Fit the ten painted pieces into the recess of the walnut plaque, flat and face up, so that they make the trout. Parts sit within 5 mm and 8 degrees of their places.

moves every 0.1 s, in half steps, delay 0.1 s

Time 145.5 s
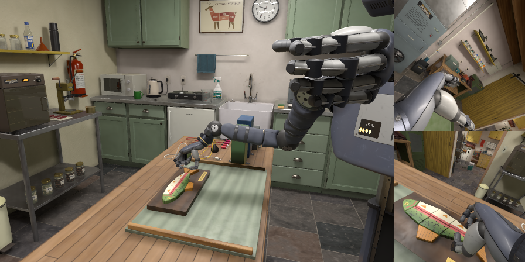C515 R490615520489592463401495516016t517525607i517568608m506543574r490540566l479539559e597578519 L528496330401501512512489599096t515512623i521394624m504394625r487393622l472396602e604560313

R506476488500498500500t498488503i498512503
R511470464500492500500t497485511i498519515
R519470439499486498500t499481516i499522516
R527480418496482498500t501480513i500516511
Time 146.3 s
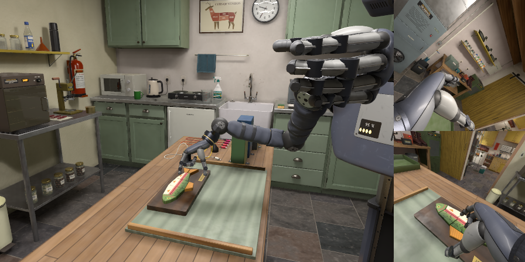C515 R499608494498592460400497497061t517495625i515599626m506543574r490540566l479539559e603579518 L528496330401501512512489599096t515512623i521394624m504394625r487393622l472396602e604560313

R532500399494478499500
R532500399496478498500
R531498400496480498500
R529498404496480498500
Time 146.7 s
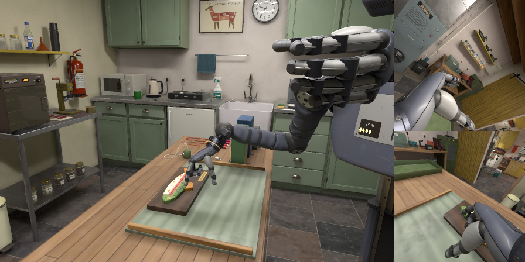C515 R508608469507590458402498479062t515494624i515599625m506543574r490540566l479539559e603581515 L528496330401501512512489599096t515512623i521394624m504394625r487393622l472396602e604560313

R529500411496480498500e490516483
R522500429499484498500
R516500448499490498500
R510500470497494500500
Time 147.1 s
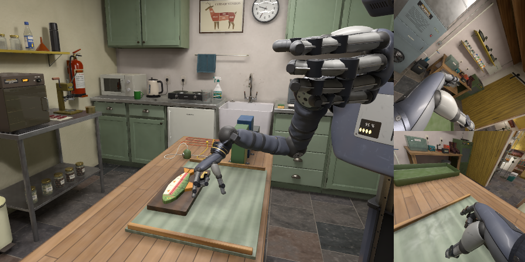C515 R513607454513590458405499469062t515494624i515599625m506543574r490540566l479539559e601584512 L528496330401501512512489599096t515512623i521394624m504394625r487393622l472396602e604560313

R505500484497496500500
R502500493500498500500
hold
hold
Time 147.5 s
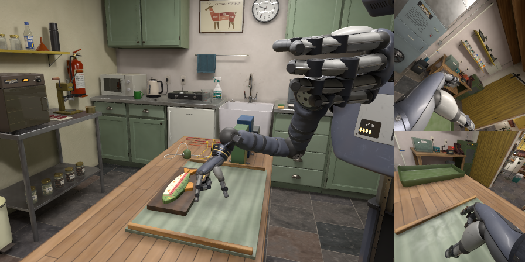C515 R514608451514589457406499466062t515494624i515599625m506543574r490540566l479539559e601585512 L528496330401501512512489599096t515512623i521394624m504394625r487393622l472396602e604560313

hold
hold
hold
hold
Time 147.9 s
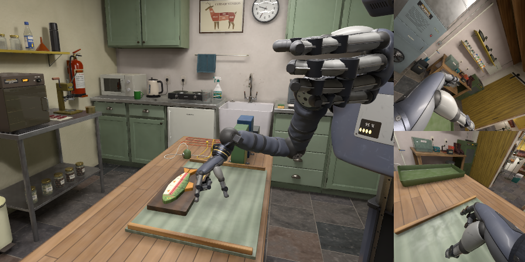C515 R514608451514589457406499466062t515494624i515599625m506543574r490540566l479539559e601584512 L528496330401501512512489599096t515512623i521394624m504394625r487393622l472396602e604560313

hold
hold
hold
hold
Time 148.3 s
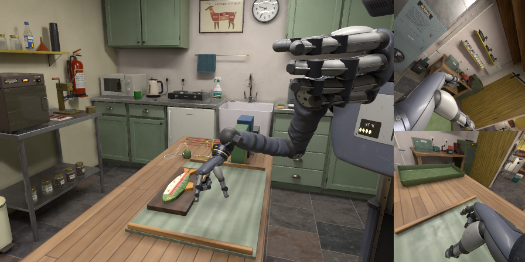C515 R514608451514589457406499466062t515494624i515599625m506543574r490540566l479539559e601584512 L528496330401501512512489599096t515512623i521394624m504394625r487393622l472396602e604560313

done
